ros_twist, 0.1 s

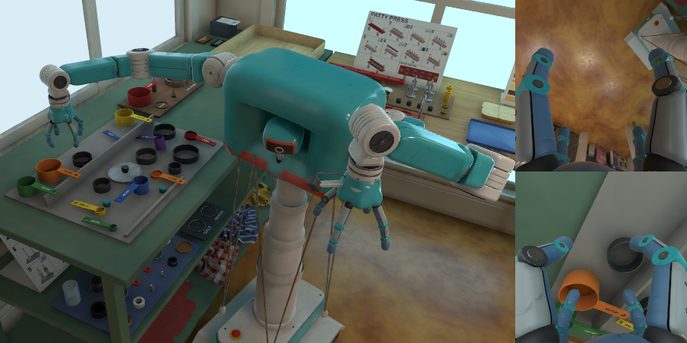R 356 -657 95, -1 0 -100, 2 100 0, 87, tips 0 -50 123, 50 0 124, 0 50 123, -50 0 123. L 422 371 366, 1 0 -100, 1 -100 0, 126, tips 0 73 123, 73 0 123, 0 -73 123, -73 0 123. Base. Camera 1117 613 987, -68 -45 -58, -60 80 7

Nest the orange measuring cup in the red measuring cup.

right_twist: {linear: {x: 0.143, y: 0.042, z: -0.003}, angular: {x: 0.01, y: 0.02, z: 1.20}}
right_gripper: {position: 0.086}
right_thumb: {thumb_x: 0.000, thumb_y: 0.000, thumb_z: 0.000}
right_index: {index_x: 0.000, index_y: 0.000, index_z: 0.000}
right_middle: {middle_x: 0.000, middle_y: 0.000, middle_z: 0.000}
right_ring: {ring_x: 0.000, ring_y: 0.000, ring_z: 0.000}
left_twist: {linear: {x: 0.000, y: 0.000, z: 0.000}, angular: {x: 0.00, y: 0.00, z: 0.00}}
left_gripper: {position: 0.126}
left_thumb: {thumb_x: 0.000, thumb_y: 0.000, thumb_z: 0.000}
left_index: {index_x: 0.000, index_y: 0.000, index_z: 0.000}
left_middle: {middle_x: 0.000, middle_y: 0.000, middle_z: 0.000}
left_ring: {ring_x: 0.000, ring_y: 0.000, ring_z: 0.000}
cmd_vel: {linear: {x: 0.000, y: 0.000}, angular: {z: 0.00}}
